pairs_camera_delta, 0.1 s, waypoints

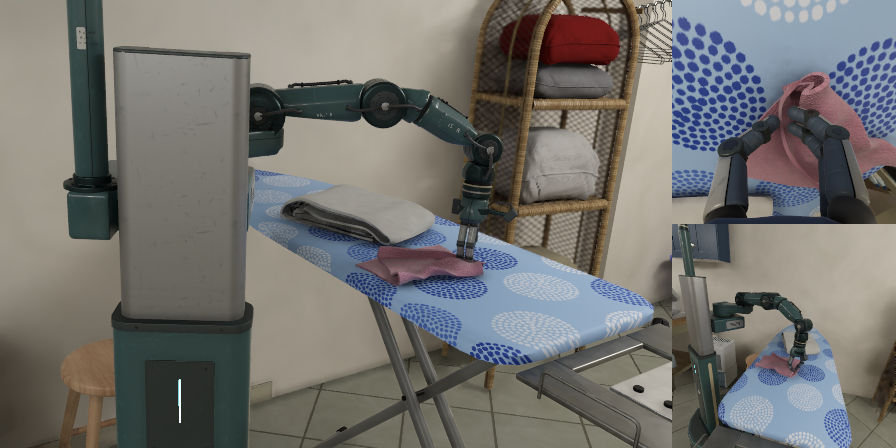R 274 68 1424, -10 97 21, -40 15 -90, 7, tips 0 -11 122, 10 10 123, -10 10 124. Camera 1385, 6 -96 -29

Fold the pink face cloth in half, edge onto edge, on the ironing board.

position x=+0 y=+0 z=+1 rotation rx=-0.1 ry=+0.2 rz=-0.3 grip=-7 thumb thumb_x=+0 thumb_y=+5 thumb_z=+0 index index_x=+0 index_y=-3 index_z=+0 middle middle_x=+0 middle_y=-6 middle_z=-1
